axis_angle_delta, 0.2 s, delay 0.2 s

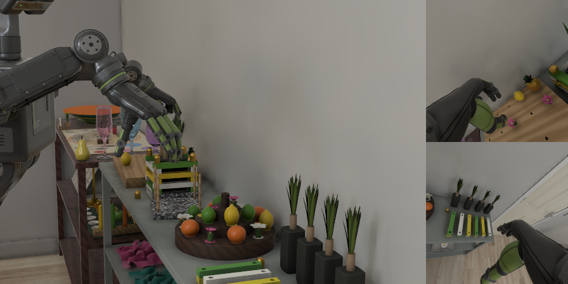R 432 -452 319, 0 0 -100, 98 -22 0, 96, tips 15 -12 123, 21 106 124, 4 106 125, -13 107 122, -28 104 102. L 366 612 199, 4 15 -99, -95 -29 -8, 38, tips 15 -20 124, 24 -73 125, 6 -74 125, -10 -40 66, -21 -39 59. Base. Camera 584 -1655 580, -2 98 -19, 100 2 1

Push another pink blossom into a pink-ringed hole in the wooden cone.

right position: 0.0 0.0 0.0
left position: -1.7 4.7 -7.5; rotation: -0.96 0.24 -0.17 0.2; gripper: 3.8; thumb: 0.0 0.0 0.0; index: 0.0 0.0 0.0; middle: 0.0 -0.1 0.0; ring: 0.0 0.0 0.0; little: -0.1 0.0 0.0
base: 0.0 0.0 0.0
